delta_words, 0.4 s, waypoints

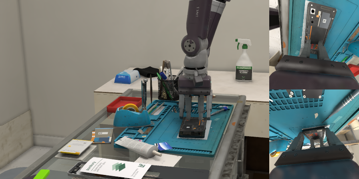R 177 461 1357, -12 80 -59, 98 0 -19, 74. L 170 447 1312, 0 100 0, -98 0 20, 25. Base. Camera 486, -1 26 96, 100 3 0

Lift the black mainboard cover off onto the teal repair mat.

R right 1 up 1 cw 1 close 6 L left 36 up 1 near 9 tipaway 0 close 3 B500500500
